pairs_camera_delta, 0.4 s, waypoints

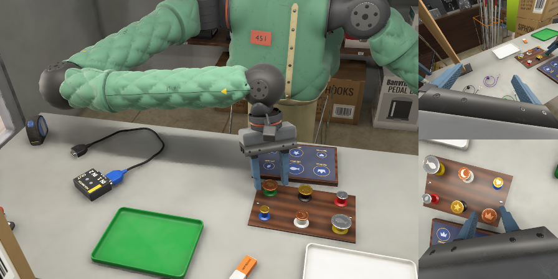R 133 90 885, 12 95 29, -98 17 -13, 50. L 579 -91 755, -51 78 -35, -63 -7 77, 110. Camera 642, -6 -81 -59

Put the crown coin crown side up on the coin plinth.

R: position x=-5 y=-47 z=-22 rotation rx=-0.4 ry=+0.0 rz=+0.1 grip=+14 | L: position x=+0 y=+0 z=+0 rotation rx=-0.1 ry=+0.0 rz=+0.0
